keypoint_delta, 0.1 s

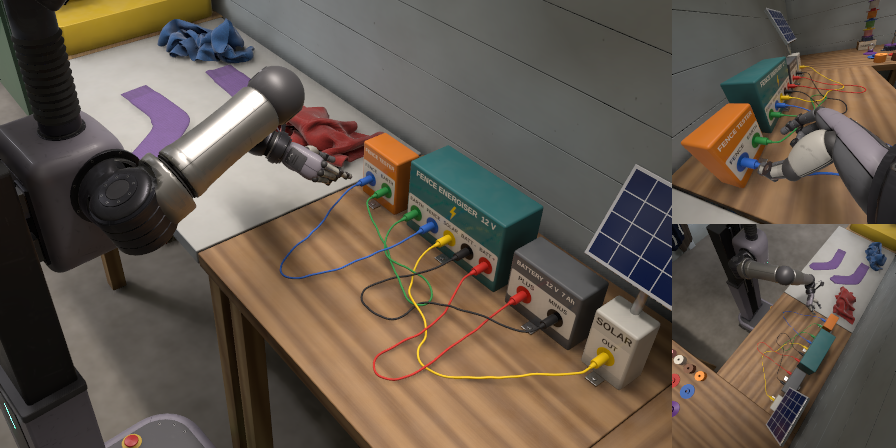R 7 861 1240, 71 53 46, 52 5 -85, 33, tips 13 8 105, 13 70 105, 6 37 63, -8 34 56. Base. Camera 974, 0 63 78, 100 0 0

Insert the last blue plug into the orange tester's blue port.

R465464474498500504503500496t500500500i500500500m500500500r500500500 B500500500
